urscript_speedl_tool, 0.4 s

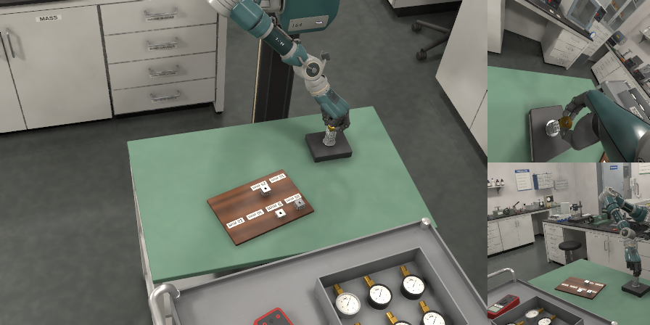R 348 1438 1426, -1 100 1, 89 1 -45, 19, tips 14 31 123, 24 64 125, 6 65 124, -10 42 56, -22 42 51. Base. Camera 2351, 4 75 66, 100 -5 0

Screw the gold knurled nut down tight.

speedl(in_tool([-0.001, 0.001, -0.002, -0.03, 0.00, 0.74]), a=5)
rq_move(244)
set_thumb([0.005, 0.000, -0.002])
set_index([0.000, 0.000, 0.000])
set_middle([0.000, 0.000, 0.000])
set_ring([0.000, 0.000, 0.000])
set_little([0.000, 0.000, 0.000])
set_base([0.000, 0.000, 0.000])
